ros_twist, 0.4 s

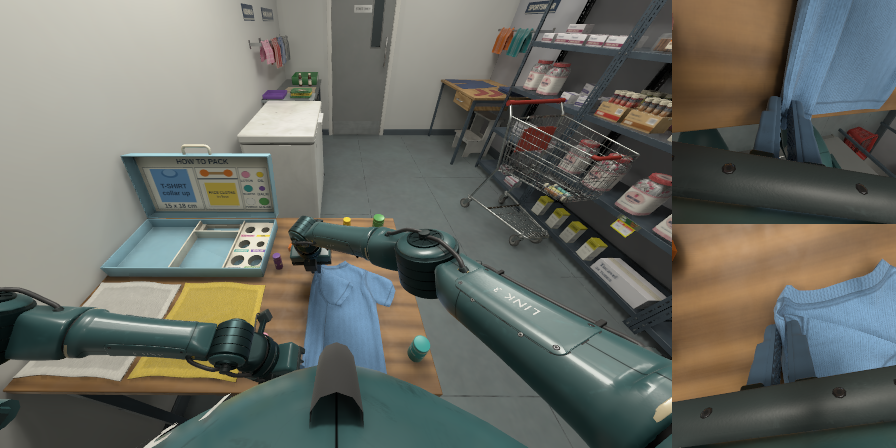R 546 64 26, 19 -6 -98, -1 -100 6, 8. L 259 77 25, 1 -46 -89, 0 -89 46, 8. Base. Head 0 42. Camera 113 0 608, 74 0 -67, 0 -100 0

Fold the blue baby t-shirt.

right_twist: {linear: {x: 0.000, y: 0.015, z: -0.001}, angular: {x: 0.09, y: -0.02, z: 0.01}}
right_gripper: {position: 0.007}
left_twist: {linear: {x: 0.000, y: 0.015, z: 0.004}, angular: {x: 0.00, y: 0.00, z: 0.00}}
left_gripper: {position: 0.014}
cmd_vel: {linear: {x: 0.000, y: 0.000}, angular: {z: 0.000}}
head: {pan: 0.00, tilt: 0.00}
